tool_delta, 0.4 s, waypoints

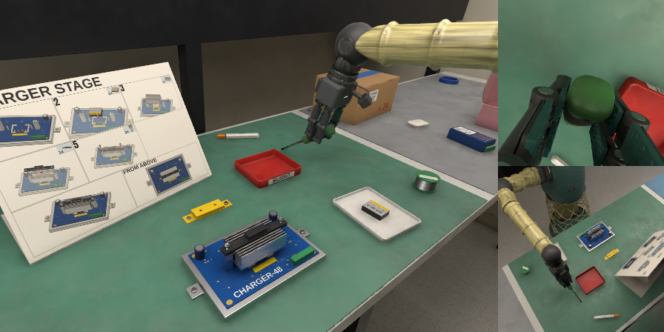R 195 333 757, -17 97 18, -74 0 -67, 31. Base. Camera 440, 1 51 86, 100 -3 0

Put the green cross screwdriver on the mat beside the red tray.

R536501541500517500469 B500500500
